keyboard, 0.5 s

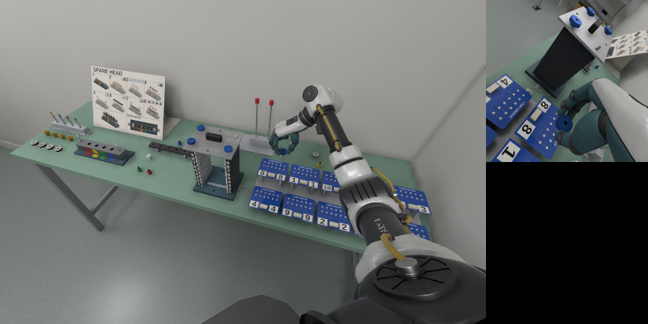R 142 533 579, 0 100 0, -99 0 15, 20, tips 14 27 125, 25 60 126, 7 63 125, -10 43 56, -22 42 51. Base. Head -28 45. Camera 713, 0 71 70, 100 0 0

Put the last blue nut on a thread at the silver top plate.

> a93 r72 w12 q5 x15 thumb 1 0 1 index -1 1 0
